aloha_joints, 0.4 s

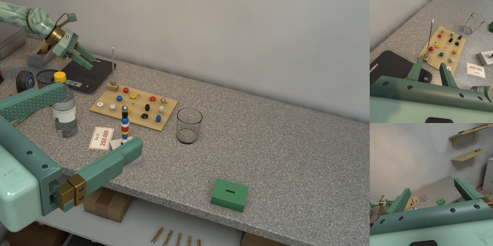R joints 65 66 -1 140 -118 77 15, 372 -215 1447, 80 60 -7, 60 -80 -3, 110. L joints 91 108 -111 95 -50 30 -69, 384 599 1024, 75 -17 -64, -21 -98 1, 44. Torso joints 401. Base. Camera 375 -514 1699, 25 73 -64, 97 -23 11
[1.581, 1.880, -1.932, 1.657, -0.881, 0.530, -1.201, 0.40, 1.127, 1.151, -0.019, 2.443, -2.065, 1.345, 0.269, 1.00, 0.401, 0.000, 0.000, 0.000]

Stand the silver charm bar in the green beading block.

[1.650, 1.821, -2.043, 1.569, -0.777, 0.518, -1.311, 0.40, 1.129, 1.151, -0.020, 2.444, -2.066, 1.345, 0.271, 1.00, 0.401, 0.000, 0.000, -0.001]
